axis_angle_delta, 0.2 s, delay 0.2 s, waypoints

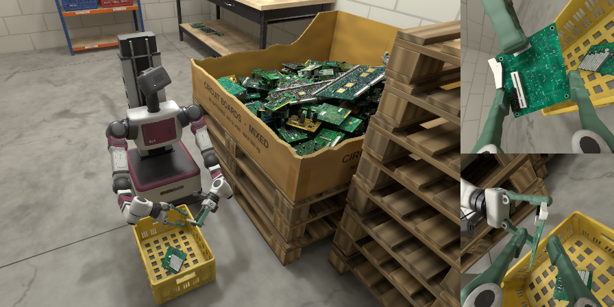R 586 -53 322, 27 81 -53, 56 -58 -59, 34. L 608 4 284, 43 -79 -44, -73 -2 -68, 95. Camera 1573 -298 1418, -72 36 -59, 44 90 0

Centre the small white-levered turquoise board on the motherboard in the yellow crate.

right position: 0.4 1.1 -0.7; rotation: -0.56 -0.61 -0.56 0.2
left position: 0.0 0.0 0.0; rotation: -0.43 0.89 0.13 0.3; gripper: 8.3
